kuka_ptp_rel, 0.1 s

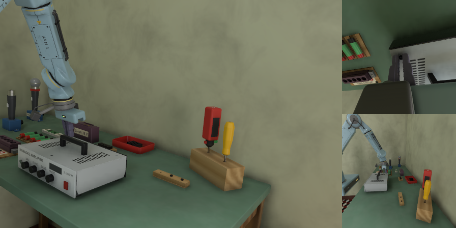R joints -9 31 9 120 -29 23 31, 516 114 93, 21 0 -98, 0 -100 0, 7. Torso joints 480. Base. Camera -45 -663 352, 82 55 -18, 57 -82 10

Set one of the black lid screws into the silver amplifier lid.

GRIP(18.5)
